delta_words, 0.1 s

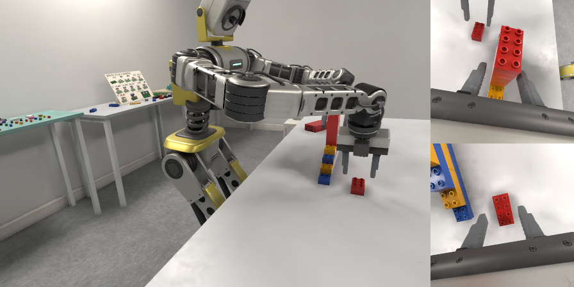R 364 314 642, 13 97 22, 87 -1 -49, 54. L 380 242 845, -38 65 -66, -87 0 50, 54. Base. Camera 373, -2 31 95, 100 7 0

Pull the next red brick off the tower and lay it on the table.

R right 4 up 35 away 21 tipaway 0 L right 1 down 1 away 1 tipaway 0 close 40 B500500500
